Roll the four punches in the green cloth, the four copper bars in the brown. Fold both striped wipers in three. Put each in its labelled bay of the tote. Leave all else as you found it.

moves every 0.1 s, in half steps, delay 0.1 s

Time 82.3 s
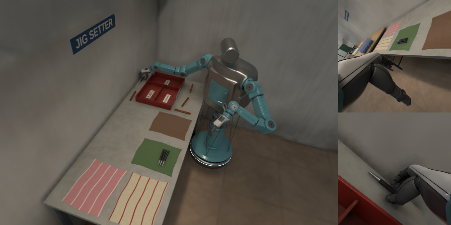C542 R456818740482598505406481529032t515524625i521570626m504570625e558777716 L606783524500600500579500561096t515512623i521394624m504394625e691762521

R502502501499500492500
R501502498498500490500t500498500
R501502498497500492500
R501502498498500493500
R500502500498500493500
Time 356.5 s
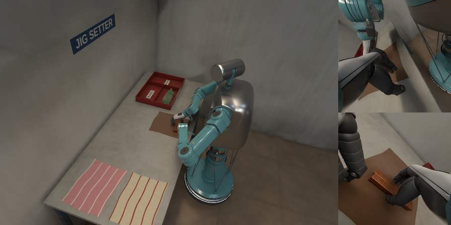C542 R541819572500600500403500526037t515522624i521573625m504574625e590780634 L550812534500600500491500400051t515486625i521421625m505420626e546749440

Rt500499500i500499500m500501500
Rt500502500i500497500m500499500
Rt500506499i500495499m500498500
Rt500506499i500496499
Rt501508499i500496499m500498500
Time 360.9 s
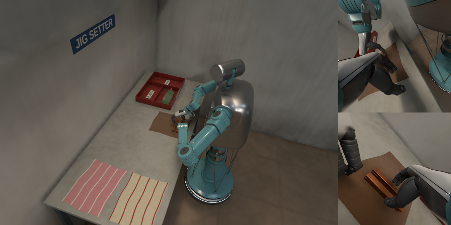C542 R543812575500600500401500513051t515514624i521580625m504580625e590776641 L549812535500600500490500400051t515486625i521421625m505420626e546749440

R521492516498466499500 L502502504
R521496516498466499500 L503500505500502500500
R521500513500466500500 L502500507500504500500
R522500511500466500500 L502500507
R522500511500468500500 L502502507500502500500
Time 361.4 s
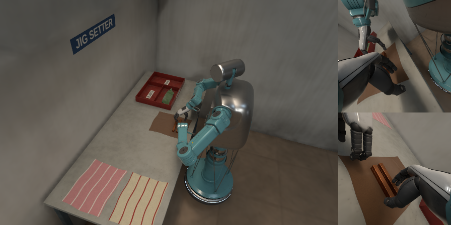C542 R549811579500600500402500482051t515514624i521580625m504580625e596771653 L550813536500600500487500401051t515486625i521421625m505420626e545750442

R521502513500468500500 L505502507
R522502511498466499500 L503502508500502500500
R522502511498466499500e519468535 L505502510
R523502510500466500500e518468531 L503502508500502500500
R523504510500468500500e516470527 L503502508500504500500
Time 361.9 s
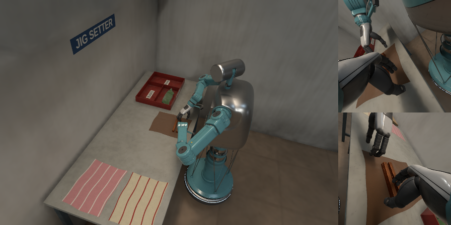C542 R555811582500600500412500453051t515514624i521580625m504580625e601764662 L551813538500600500486500401051t515486625i521421625m505420626e544752444

R523504507498468499500 L504502511
R522504506498466499500 L504502511500502500500
R522504506500466500500 L504504511500502500500
R520504504500466500500 L505504512
R521506500500466500500 L505504512500504500500
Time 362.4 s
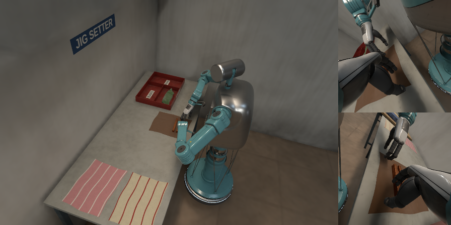C542 R560812584500600500429500429051t515514624i521580625m504580625e605757668 L552814541500600500483500401051t515486625i521421625m505420626e543753446

R520508501500468500500 L505504512
R520516499500468500500 L507510514500504500500
R518522497500468500500 L507516514
R514522496500476497500 L504516511500502500500
R507516498500486497500 L502512510
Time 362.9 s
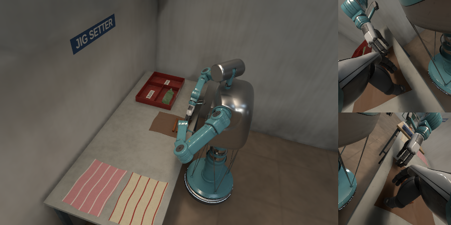C542 R566815583499600500454499411051t515514624i521580625m504580625e605753670 L553816544500600500481500402051t515486625i521421625m505420626e541756450

R504508498500494500500
hold
hold
hold
R500504500 L500504500
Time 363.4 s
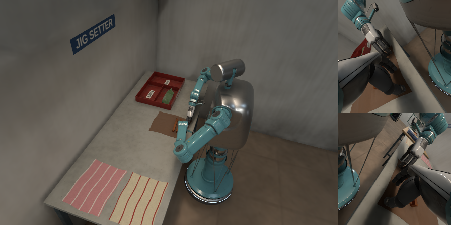C542 R567817583500600500459500409051t515514624i521580625m504580625e604753670 L554817545500600500480500402051t515486625i521421625m505420626e541758451

R500510500 L500510500
R500516500 L500516500
R500516500 L500518500
R500514500 L500516500
R502512501 L500514497t500499500
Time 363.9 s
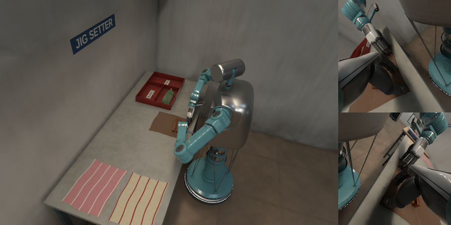C542 R567820583500600500459499409051t515514624i521579625m504580625e604755670 L554820545500600501480501402051t515487624i521422625m505421625e541759452

Rt500501501 L500512497i501499500m499500500
R500510503 L500510497498502499500i501498500
R500508503t500502501i501500501 L500508497
R500508503 Lt500498500m500499500
Li501499501
hold
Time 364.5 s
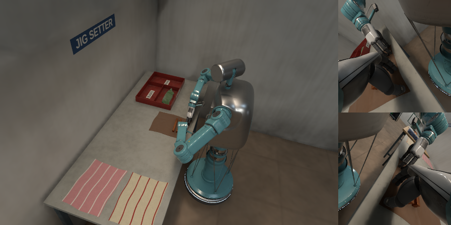C542 R567820583500600500459500409050t515514625i521579626m504580625e604755669 L554820545500600501479501402051t515486624i521421625m504421625e541758452

hold
R502508501t500504499i500497499 Lt500496500i500502500m500501500
R500506500t501514498i499491499m500496500 L500508500t501486499i499508499m500504500
Rt501523496i499485498m500493499 Lt502477496i499514498m500508499
R498506499t502525495i499484497m500491499 L500508500t502475494i499517497m500509498
Rt501518495i500484496m500491498 L500506500t501481494i500517496m500509498
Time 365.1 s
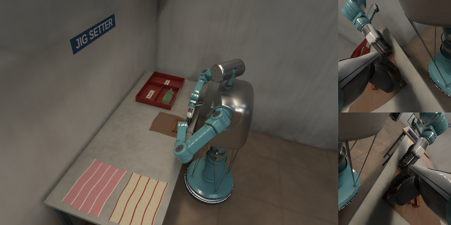C542 R567820582500600499459499409028t516530622i521572625m504574624e604755669 L554820546500600501479501402029t516470622i521427625m504426624e541759452

R500506503t499486503i501504501m500501501 L500506500t500495499i500512498
R500506500t498482505i501509503m500501502 L500506500t500502501i500505499m500503500
Rm500502502 L500506500t499510504i500496502m500499502
R500508497m500499502 L500508500t499514504i501492502
Rt499490502 L500508500t499514504i501490503m500497502
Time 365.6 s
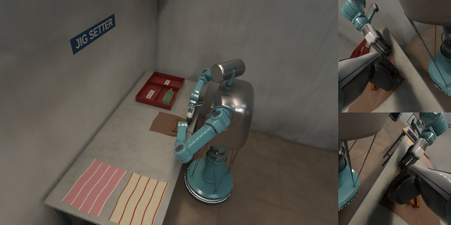C542 R566820582499600499459499409023t516530623i521567625m504571625e604755669 L554820546500600501479501402013t516464621i520440623m504433623e541759453

R500510500t500496501i500502500m500501500 L500510500i501493503m500499502
R500508500t500503500i500497500m500500499 L500510500t499509503i500494503
Rt501510498i500493499m500497499 L500510500t500503501i500497501m500499501
R498508499t502518495i500488497m500494499 L500510500t501492498i500503499m500502499
Rt502520493i499486496m500493498 L498508499t502482495i500510497m500506498
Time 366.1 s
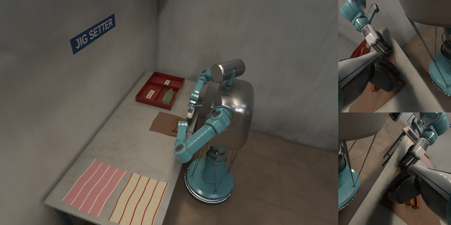C542 R566820582500600499459499409016t516534623i521563624m504568624e603755669 L554820547500600501479501402023t515471624i521435625m504432625e541759453

Rt501515494m500494498 Lt503476492i499514496m500508498
Rt502513495i499490497m500496499
Rt502509497i500491497m500497500 Lt501490496i500508497m500505499
Rt502509497m500497500 L498506499t501490496i500509497
R500506500t502510497i500490497m500497500 L498508499t501489496i500510497m500503499
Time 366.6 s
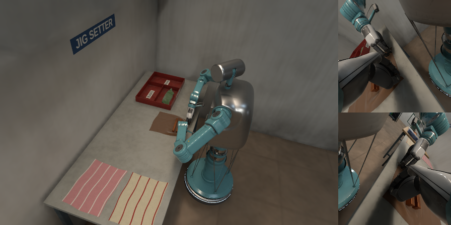C542 R566820581500600499459499409000t516545620i521557623m504560623e603756668 L554820547500600501479501402000t516456620i521442623m504441623e541760453

Rt502511496i499489496m500497499
Ri499488496m500497499 Lt501488495i499511496m500503499
Rt503512495i499488496m500496499 Li499511496
R500508503t503512495
R500508503i499487495
Rt503513494m500496499 L498508499t501487495
L498506499i500512496
R500506503i500487495 Lm500503500
Rt504514494
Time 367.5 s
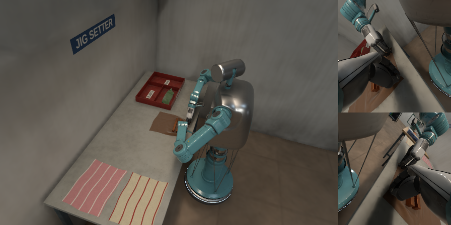C542 R566820581500600499459499409000t514546621i520557624m504557623e603756668 L554820547500600501479501402000t517455621i521442624m504442623e541759453

Lt501487494i499513495m500504499
Ri499486495 Lt501486494
Rt503514494
Rm501496499
R500508503t503515493m501495498
Ri499485494
hold
Li499514495
Ri500485494
hold
Rt504516493 L498508499m501504499
Lt501485494
hold
Lm500504498
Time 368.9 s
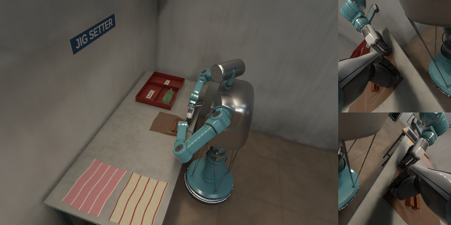C542 R566820581499600499459499409000t514545621i521555625m505556624e603756668 L554820547500600501479501402000t516455621i521442624m505444624e541759453

Li500515494
Rm500495498 L498508499t501485493
R500504503503500497500 L498504499
R499498504501498496500 L498498499497498500500
R497490503501498496500 L496492499497498497500
R495484503501500496500t504516493 L493486502498500496500
R493480502500500494500 L493482502497500495500
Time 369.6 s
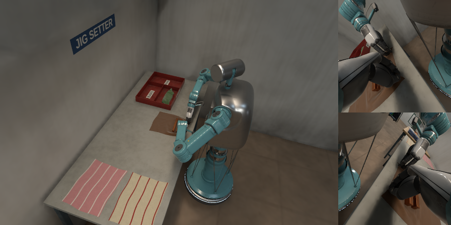C542 R566819582502600500460501408000t514546621i521556625m505556624e602755669 L554819547502600500480500402000t517455622i522442625m504444624e540759454

R490482502498500493500 L493482502497500495500
R489482504498500493500 L490484502497498495500
R489484504499500492500i499485493 L490488502497498492500
R489484504498500490500 L490488502497500492500
R486486504496500489500 L489488504497500492500
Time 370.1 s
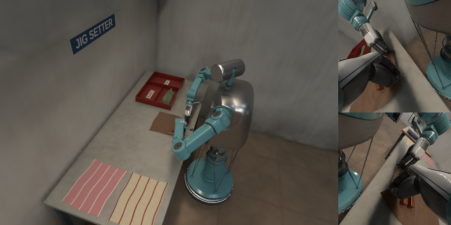C542 R563814582508600499460502408000t514546622i521556625m505556624e599751669 L552815548507600497480499402000t517455622i522442625m504444624e538757455

R485486505496500489500t504516493 L487488502496500489500
R485488505496500489500 L487490502496500486500
R485488505496500489500 L486490504496500486500
R482490506495500488500m500494497 L485492505495500488500
R482490506496500486500 L485492505495500488500
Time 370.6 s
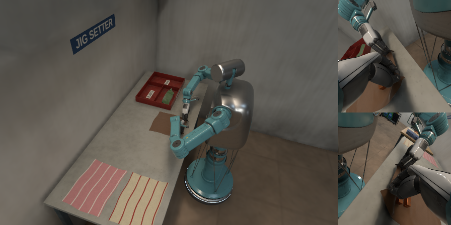C542 R560810584518598495460503408000t514546622i521556625m505556624e596748668 L549812549518598494480497402000t517455622i522442625m504444624e536755457

R482492506496500486500 L485492505496500486500
R481492507496500486500 L483492504496500486500
R481494507496502486500 L482494506495500488500
R479496506495502488500e484496491 L482496506495500488500
R479498506495500488500 L482496506496500486500
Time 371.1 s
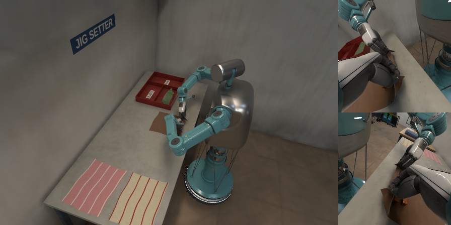C542 R555808585531595491460504408000t514546622i521556625m504556624e593747666 L545810550529595490479496402000t517455622i522442625m504444624e533754461

R481496507496500486500 L483496504496498486500
R485496505496500489500 L486498504496498489500
R490498502498500493500 L492498503498500493500
R496500502
hold
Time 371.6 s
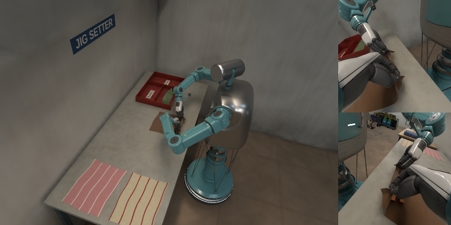C542 R552807586539591488461505408000t514546622i521556625m504556624e590748664 L542809551539591487479495402000t517455622i523442625m504444623e532755465

hold
hold
hold
R497500500498500499500 L497500500498500499500
R496500502498500496500 L496500502
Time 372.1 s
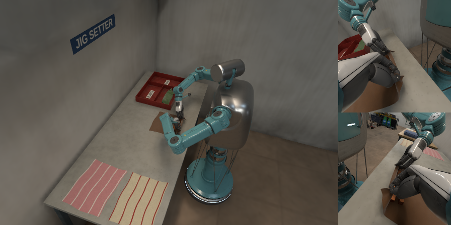C542 R552807586539591488461505408000t514546622i521556625m504556624e590748664 L542809551539591487479495402000t517455622i523442625m504444623e532755465

R492502503498500493500 L493502502500500494500
R489502504497500492500 L490502502498500490500
R487502502497500492500 L489502504496500489500
R488504505496500489500 L489502504496500489500
R488504505496500489500 L489502504496500489500
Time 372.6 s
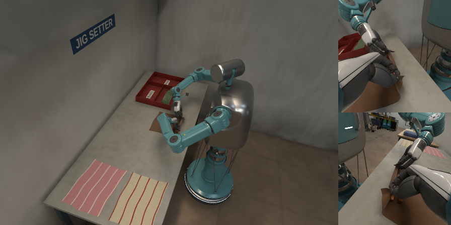C542 R549808587545588486461505408000t514546622i521556625m504556624e588749662 L540809551545588485479495402000t517455622i523442625m504444623e531756468

R486504504496500489500 L489502504496500489500e493498518
R488504505496500489500 L487502502495500490500
R488504505496500489500 L487502502497500492500
R488504505496500489500 L489502504496500489500
R486504504496500489500 L489504504496500489500
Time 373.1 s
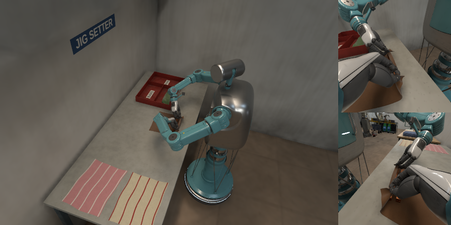C542 R547809588554582483462506408000t514546622i521556625m504556624e585751658 L537810552553583483478494403000t517455622i523442625m504444623e530756472

R488504505496500489500 L489504504498500487500
R488506505496500489500 L487504502495500488500
R489508504495500488500 L487504502495500488500
R489508504496500486500 L487504502495500488500
R488508505498500487500 L489506504496500489500
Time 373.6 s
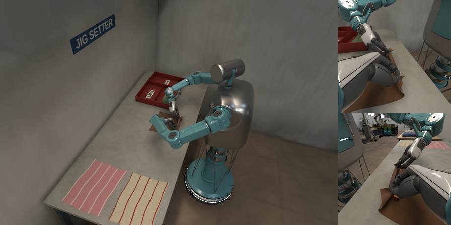C542 R544810589563575480462507408000t514546622i521556625m504556624e581754653 L535810553562576480478493403000t517455622i523442625m504444623e529758478

R488508505496500489500 L489506504496500489500
R490508505495500488500 L489506504496500486500
R490508505496500486500 L489506504496500486500
R490508502498500487500 L490506502496502489500
R493506502497500492500 L493506502497502492500
